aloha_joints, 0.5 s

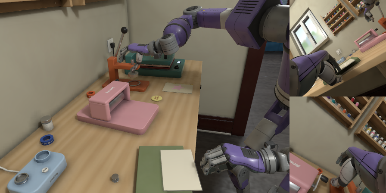R joints -18 90 33 124 8 -83 102, 484 -513 951, 35 -45 -82, 51 -65 57, 49, tips 15 15 124, 21 79 126, 4 79 125, -12 80 122. L joints 34 36 -40 114 -16 -14 46, 486 29 785, 57 -42 -71, -58 41 -70, 13, tips 15 -35 123, 21 -62 125, 4 -64 125, -12 -62 122. Torso joints 368. Camera 839 311 1248, -42 -78 -47, -87 49 -4
[0.590, 0.633, -0.698, 1.997, -0.283, -0.237, 0.806, 0.13, 0.015, -0.035, 0.123, 0.021, -0.062, 0.125, 0.004, -0.064, 0.125, -0.012, -0.062, 0.122, -0.322, 1.574, 0.577, 2.164, 0.137, -1.452, 1.781, 0.51, 0.015, 0.015, 0.124, 0.021, 0.079, 0.126, 0.004, 0.079, 0.125, -0.012, 0.080, 0.122, 0.368]

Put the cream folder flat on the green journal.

[0.706, 0.611, -0.798, 2.029, -0.222, -0.501, 0.791, 0.14, 0.015, -0.034, 0.124, 0.021, -0.061, 0.125, 0.004, -0.063, 0.125, -0.012, -0.063, 0.122, -0.321, 1.572, 0.578, 2.165, 0.137, -1.452, 1.779, 0.51, 0.015, 0.015, 0.124, 0.021, 0.079, 0.126, 0.004, 0.079, 0.125, -0.012, 0.080, 0.122, 0.367]
